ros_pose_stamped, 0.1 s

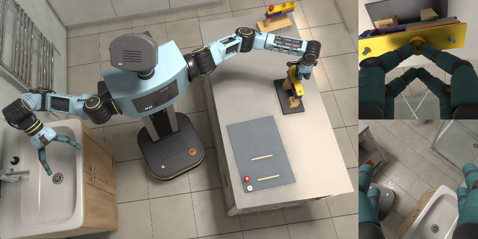R 218 -407 1356, 66 16 -73, 34 -93 10, 112, tips 19 -66 131, 19 66 131, -19 66 131, -19 -66 131. L 210 734 980, 4 7 -100, -89 46 0, 7, tips 19 11 131, 19 -13 131, -19 -7 130, -19 4 131. Base. Camera 668 -76 2379, -35 10 -93, 44 90 -7
right_pose: {position: {x: 0.2184, y: -0.4069, z: 1.3564}, orientation: {x: -0.913, y: -0.180, z: -0.366, w: 0.016}}
right_gripper: {position: 0.1117}
right_thumb: {thumb_x: 0.0186, thumb_y: -0.0658, thumb_z: 0.1312}
right_index: {index_x: 0.0186, index_y: 0.0657, index_z: 0.1312}
right_middle: {middle_x: -0.0186, middle_y: 0.0657, middle_z: 0.1312}
right_ring: {ring_x: -0.0186, ring_y: -0.0657, ring_z: 0.1312}
left_pose: {position: {x: 0.2102, y: 0.7344, z: 0.9803}, orientation: {x: -0.518, y: 0.855, z: 0.020, w: 0.033}}
left_gripper: {position: 0.0070}
left_thumb: {thumb_x: 0.0187, thumb_y: 0.0105, thumb_z: 0.1309}
left_index: {index_x: 0.0186, index_y: -0.0127, index_z: 0.1310}
left_middle: {middle_x: -0.0186, middle_y: -0.0070, middle_z: 0.1304}
left_ring: {ring_x: -0.0186, ring_y: 0.0036, ring_z: 0.1308}
base: {forward: 0.0000, left: 0.0000, turn_left: 0.000}

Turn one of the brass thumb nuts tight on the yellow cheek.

right_pose: {position: {x: 0.2186, y: -0.4065, z: 1.3566}, orientation: {x: -0.913, y: -0.180, z: -0.366, w: 0.016}}
left_pose: {position: {x: 0.2179, y: 0.7282, z: 0.9791}, orientation: {x: -0.258, y: 0.965, z: 0.006, w: 0.041}}
left_gripper: {position: 0.0000}
left_thumb: {thumb_x: 0.0184, thumb_y: -0.0026, thumb_z: 0.1249}
left_index: {index_x: 0.0186, index_y: 0.0069, index_z: 0.1220}
left_middle: {middle_x: -0.0186, middle_y: 0.0102, middle_z: 0.1210}
left_ring: {ring_x: -0.0186, ring_y: -0.0148, ring_z: 0.1203}
